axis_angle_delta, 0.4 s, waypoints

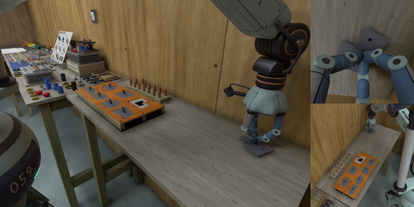R 622 107 -7, 0 0 -100, 95 33 0, 0, tips 0 -7 145, 5 4 145, -5 5 144. Base. Camera 343 -292 289, 2 91 -42, 100 -3 -2

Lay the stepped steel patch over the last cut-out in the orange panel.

position: -2.3 1.6 2.1; rotation: 0.00 0.00 1.00 8.7; gripper: 3.6; thumb: 0.0 2.9 -2.1; index: -3.0 -1.9 -3.0; middle: 2.8 -1.9 -2.8
base: -0.1 0.0 0.0
